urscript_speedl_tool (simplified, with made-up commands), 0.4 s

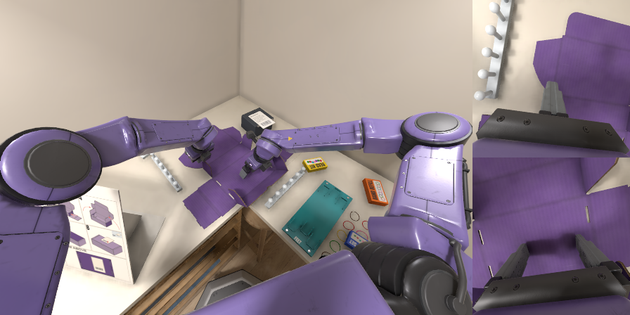R 65 574 423, -20 95 24, 76 0 65, 93. L -154 539 447, -25 93 28, 73 -1 68, 0. Base. Head -18 50. Camera 592, 0 77 64, 100 0 0

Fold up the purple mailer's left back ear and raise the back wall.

right: speedl(in_tool([0.000, 0.000, 0.000, 0.00, 0.00, 0.00]), a=5)
right: rq_move(2)
left: speedl(in_tool([-0.054, 0.001, -0.101, -0.01, 0.13, -0.01]), a=5)
left: rq_move(255)
set_base([0.000, 0.000, 0.000])
set_head([0.00, 0.00])
